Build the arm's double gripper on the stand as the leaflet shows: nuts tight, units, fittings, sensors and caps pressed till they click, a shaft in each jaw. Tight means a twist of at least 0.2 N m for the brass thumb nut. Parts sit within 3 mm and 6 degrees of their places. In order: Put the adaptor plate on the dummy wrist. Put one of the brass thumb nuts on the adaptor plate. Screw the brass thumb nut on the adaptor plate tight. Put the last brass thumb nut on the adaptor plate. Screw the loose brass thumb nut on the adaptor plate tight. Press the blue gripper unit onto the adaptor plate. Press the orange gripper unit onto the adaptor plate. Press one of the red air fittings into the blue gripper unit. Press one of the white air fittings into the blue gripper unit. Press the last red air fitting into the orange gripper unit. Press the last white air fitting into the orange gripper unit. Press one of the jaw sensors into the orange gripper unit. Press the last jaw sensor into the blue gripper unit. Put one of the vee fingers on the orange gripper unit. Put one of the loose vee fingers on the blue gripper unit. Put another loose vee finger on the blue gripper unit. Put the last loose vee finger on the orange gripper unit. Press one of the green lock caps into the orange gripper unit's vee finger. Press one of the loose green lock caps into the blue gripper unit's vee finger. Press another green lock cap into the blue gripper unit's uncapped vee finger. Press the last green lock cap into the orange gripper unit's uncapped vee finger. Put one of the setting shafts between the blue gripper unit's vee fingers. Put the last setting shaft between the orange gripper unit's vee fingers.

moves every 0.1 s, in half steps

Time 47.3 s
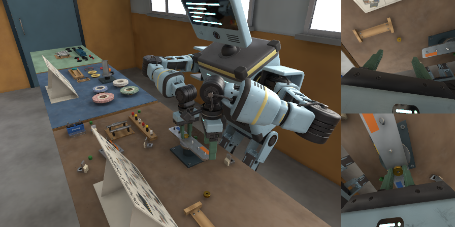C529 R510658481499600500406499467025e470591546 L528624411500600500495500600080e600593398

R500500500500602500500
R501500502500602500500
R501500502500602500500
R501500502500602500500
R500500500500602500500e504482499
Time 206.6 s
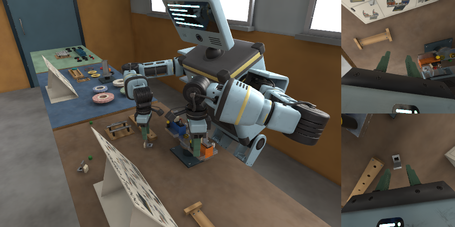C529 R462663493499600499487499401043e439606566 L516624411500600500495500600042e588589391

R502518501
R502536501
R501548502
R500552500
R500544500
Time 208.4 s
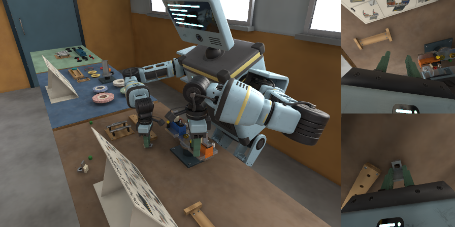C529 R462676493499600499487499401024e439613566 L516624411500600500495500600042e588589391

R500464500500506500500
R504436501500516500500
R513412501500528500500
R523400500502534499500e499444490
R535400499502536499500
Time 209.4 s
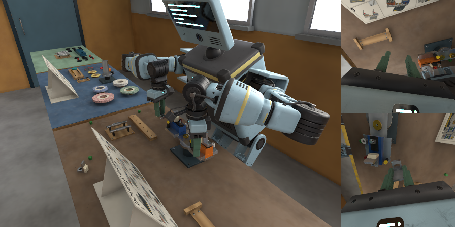C529 R483631493499600500435499424024e442589558 L516624411500600500495500600042e588589391

R586442497500536500500e525444456
R586462497500534500500e527452453
R578488498500530500500
R555516498500524500500
R531546500499518498500
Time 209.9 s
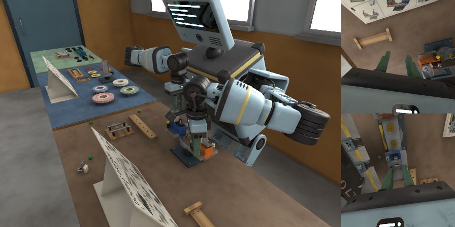C529 R503627492498600500416499445024e448579546 L516624411500600500495500600042e588589391

R513554501499512498500
R502544499
R500528500
R500512500
hold
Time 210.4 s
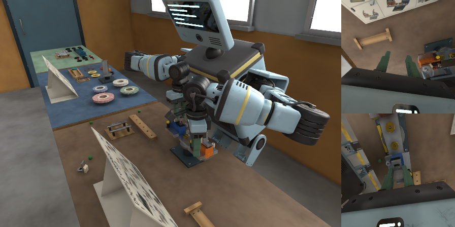C529 R503636492499600500414499448024e448584545 L516624411500600500495500600042e588589391

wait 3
R499502502500502500500
R497506505
R499510504
R501514502
R500522500
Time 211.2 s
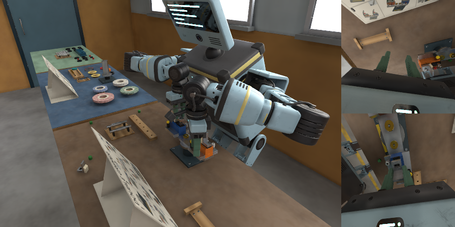C529 R503638493499600500414499449024e447585545 L516624411500600500495500600042e588589391

R500526500
R500522500
R500516500
R500510500
hold
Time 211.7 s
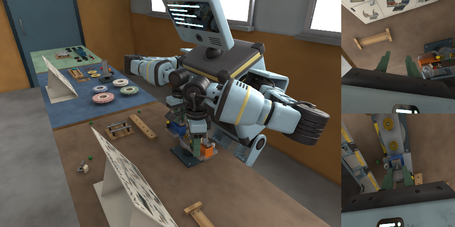C529 R503643493499600500414499449024e447588545 L516624411500600500495500600042e588589391

hold
R500502500500500500519
hold
R500500500
hold
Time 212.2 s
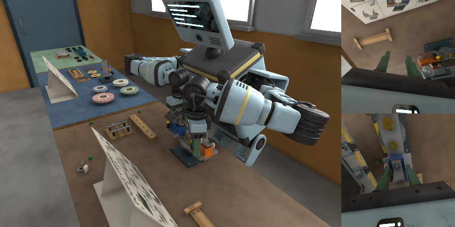C529 R503643493499600500414499449043e447588545 L516624411500600500495500600042e588589391

R500488500
R500468500
R499444498
R498426499500498500500
R486428504500494500500
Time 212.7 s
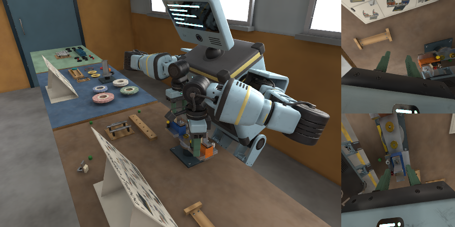C529 R503632493499600500414499448043e448582546 L516624411500600500495500600042e588589391

R471446508500492500500
R448474514500488500500
R424498518500486500500e476514556
R413518521500484500500e473522567
R411532524502482499500
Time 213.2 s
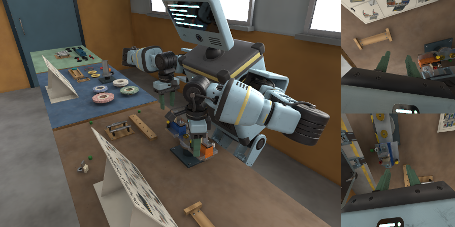C529 R487626497499600499421499439043e443583558 L516625411500600500495500600042e588589391

R413542523500482500500
R415546521501484502500
R416548520501484502500
R416550520500482500500
R416554520500482500500
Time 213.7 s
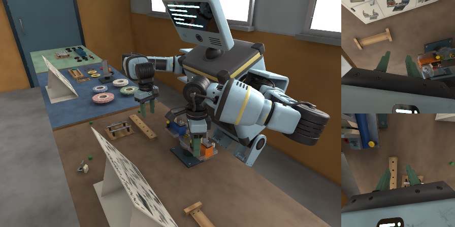C529 R463639503500600500432500426043e438594574 L516624411500600500495500600042e588589391

R418556520500482500500
R426552518500484500500
R434548516501486502500
R448538514499488502500
R465526509498492501500
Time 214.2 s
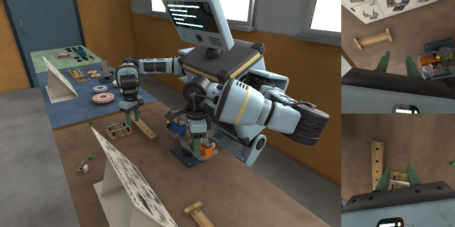C529 R444653507499600500444500417043e437602584 L516624411500600500495500600042e588589391

R481514505500496500500
R492506502
R498502499
hold
hold
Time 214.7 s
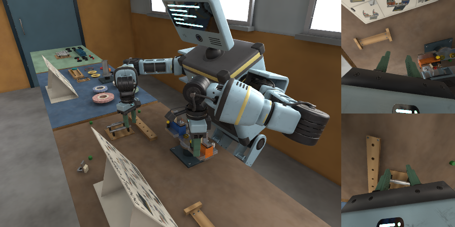C529 R441655508499600500445500416043e437603585 L516624411500600500495500600042e588589391

B500501504
B502503516
B504506533
R501500498 B506509549
B507511560
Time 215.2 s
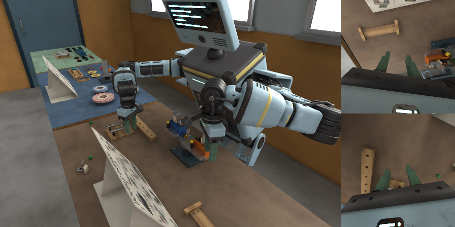C529 R445655490500600500455499411043e433603570 L530624402500600500483500599042e601589391

B508512565
B508512564
B507510559
B505508548
B504506534
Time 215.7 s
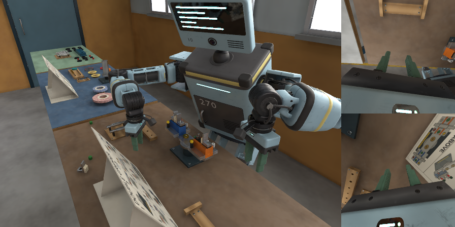C529 R458655458499600500475500403043e429603532 L560625391499600500462500593042e633589395

B502503517
hold
hold
hold
hold
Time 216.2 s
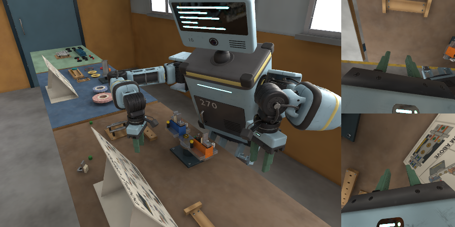C529 R459655457499600500477499403043e429603527 L562624391500600500461500592042e637589396

hold
R481502515
R459504532500498500500
R433504543500496500500
R415506546500494500500
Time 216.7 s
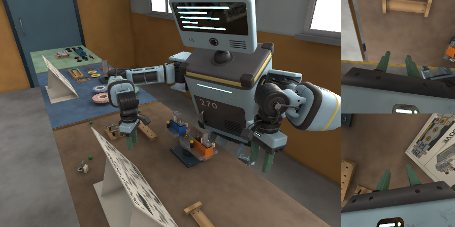C529 R448655463499600500479499402043e427604535 L562624390500600500461500592042e637589396

R402508537500494500500
R397510524500496500500
R396510507500496500500
R397510493500494500500
R397508478e503496472
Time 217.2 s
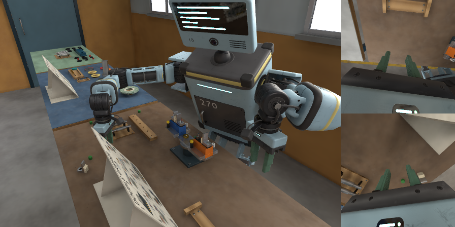C529 R420658466500600500484500401043e426605544 L563624390500600500461500592042e637589396

R401508463501496502500e506494453
R412506449501494502500
R422508440
R438504440499496502500
R455506448499496502500
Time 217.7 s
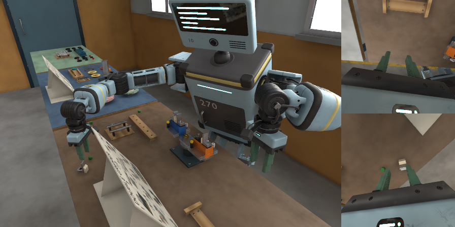C529 R399660453500600500488500401043e430605525 L562624390500600500461500592042e637589396

R475510467
R491516484
R499514496
hold
hold
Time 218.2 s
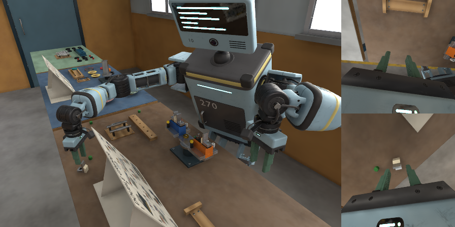C529 R396663450499600500488500401043e432606518 L562624390500600500461500592042e637589396

R501500498
hold
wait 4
R498500501
hold
hold
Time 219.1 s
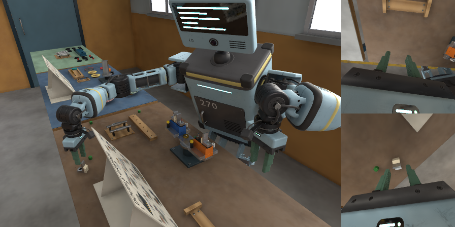C529 R396663450499600500488500401043e432606518 L563624390500600500461500592042e637589396

hold
R497518505
R496538509
R496552509
R499554502
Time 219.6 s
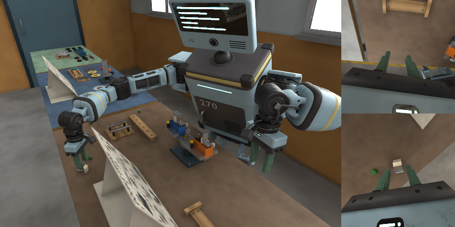C529 R396671451499600500488500401043e432609519 L562624390500600500461500592042e637589396

R500544500
R502530499
R500514500
hold
hold
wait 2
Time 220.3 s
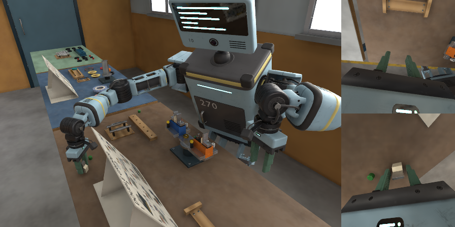C529 R396677451499600500488500401043e433613518 L563624390500600500461500592042e637589396

R500500500500502500460
R500500500500502500460
R500500500500500500466
hold
hold
hold
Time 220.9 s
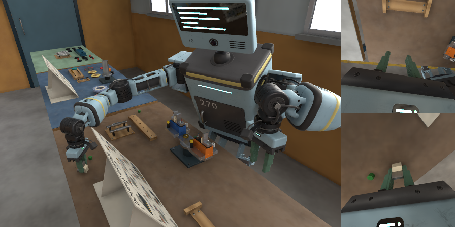C529 R396677451499600500488500401024e433613518 L563624390500600500461500592042e637589396

R502490499
R502470501500502500500
R515448508500508500500
R537436521499512498500
R558436532499516498500
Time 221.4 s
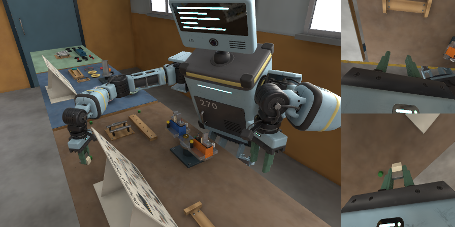C529 R401665454499600499481499402024e430608524 L562624390500600500461500592042e637589396

R573444538500518500500
R583454538502520499500
R588458536501520498500
R594462533501518498500e494480539
R595466528502518499500
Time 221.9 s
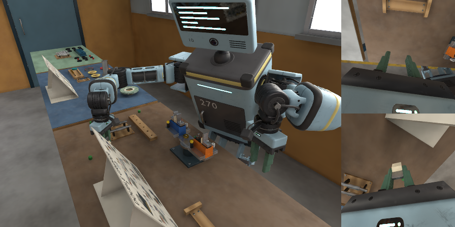C529 R425653464499600499464499407024e426603540 L562624390500600500461500592042e637589396

R596468526502520499500
R599474523501520498500
R598472517499520498500
R599474515499518498500
R603476512499518498500
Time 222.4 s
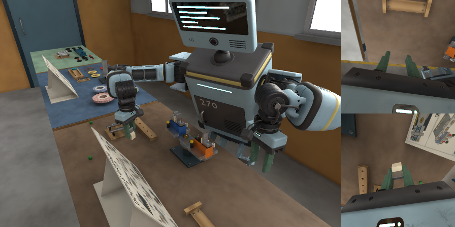C529 R451645469499600499448499415024e426600542 L563624390500600500461500592042e637589396

R602478508502520499500e505482465
R602478503502520499500e508476454
R601478500500518500500
R602480495500518500500
R602482493501518498500
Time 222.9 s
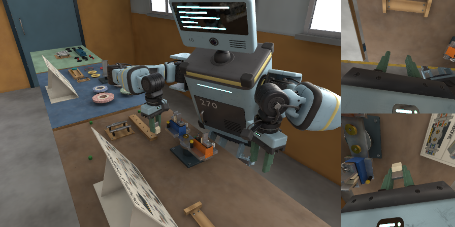C529 R479640469499600500433499425024e429595528 L563624390500600500461500592042e637589396

R601482489499518498500
R602482485500520500500
R601484481500520500500
R599484475499518498500e552472418
R596484472499518498500e558468422
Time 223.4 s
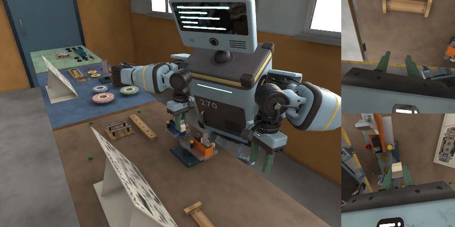C529 R507635464499600500421499439024e440589506 L563625390500600500461500592042e637589396

R594486471500518500500
R581490472500516500500
R562492475499512498500
R537502482499508498500
R514514492
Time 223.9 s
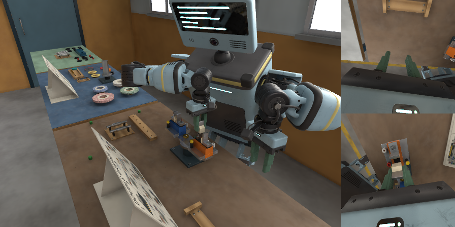C529 R524634458499600500414500448024e455584491 L563624390500600500461500592042e637589396

R502518499
hold
R500502500
hold
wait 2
R499504498
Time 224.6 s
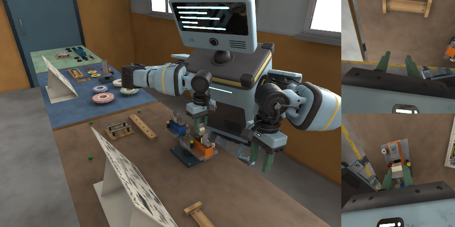C529 R524636458499600500415500448024e455585490 L563624390500600500461500592042e637589396

R501508496500502500500
R503512497
R502514499
R500520500
R500526500
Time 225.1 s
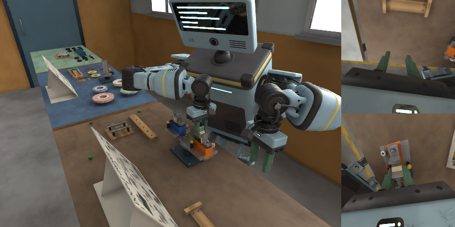C529 R524640458499600500414500449024e455587490 L563624390500600500461500592042e637589396

R500526500
R500518500
R502510499
hold
hold
R499502498500500500516
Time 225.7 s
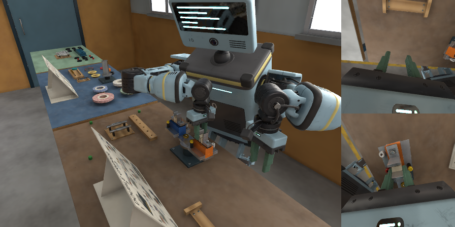C529 R524644458499600500414500449024e455590490 L562624390500600500461500592042e637589396

hold
hold
hold
R501494502
R501474502
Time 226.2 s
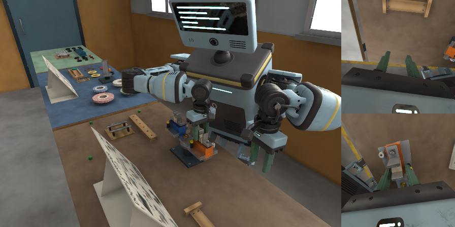C529 R524644458499600501414500449040e455590490 L563624390500600500461500592042e637589396

R500454500
R499444498
R496444499
R476462502
R448486508
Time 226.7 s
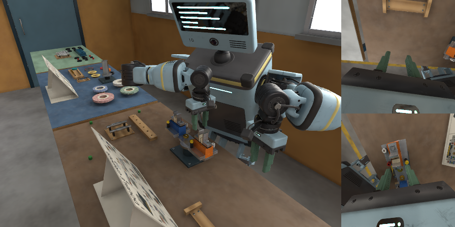C529 R522631458499600500414500449040e454583492 L563624390500600500461500592042e637589396

R420504509
R401512510
R393518512
R393520512e444520577
R395520512e454518575
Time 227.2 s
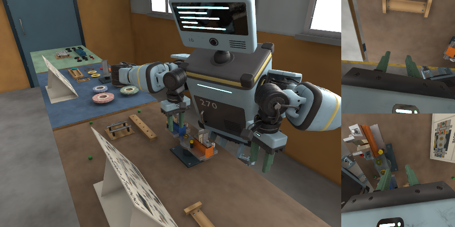C529 R496634461500600500414500449040e438589510 L562624390500600500461500592042e637589396

R395520512e458522575
R395522510e464522574
R395524510e471520570
R395524512
R395526512
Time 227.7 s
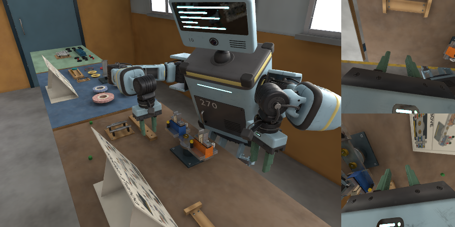C529 R467640464500600500414500449040e429595529 L562624390500600500461500592042e637589396

R395526512
R397526511
R397528511
R397530509498498501500
R397532509
